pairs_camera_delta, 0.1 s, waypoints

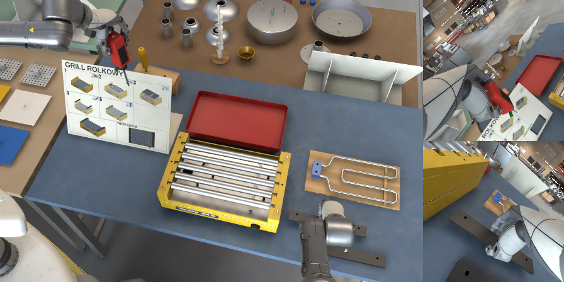R 364 266 1299, 4 55 83, 24 -82 52, 29, tips 15 28 133, 25 74 135, 7 74 134, -11 74 131. L -280 -280 1164, 4 54 84, -61 68 -41, 36, tips 14 -24 134, 26 -75 135, 6 -76 135, -11 -47 60. Base. Camera 1280, -4 -54 -84

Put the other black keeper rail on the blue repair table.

R: position x=-4 y=+5 z=+9 rotation rx=+0.5 ry=+0.1 rz=+0.5 grip=-14 thumb thumb_x=+0 thumb_y=+29 thumb_z=-11 index index_x=-2 index_y=-17 index_z=-5 middle middle_x=+0 middle_y=-7 middle_z=-3 ring ring_x=+0 ring_y=-5 ring_z=-1 | L: position x=-1 y=-1 z=-1 rotation rx=+0.3 ry=+0.2 rz=+0.0 grip=-15 thumb thumb_x=+4 thumb_y=-37 thumb_z=-13 index index_x=-2 index_y=+19 index_z=-6 middle middle_x=+0 middle_y=+19 middle_z=-7 ring ring_x=+0 ring_y=+1 ring_z=+0 | base forward=+0 left=+1 turn_left=-0.1
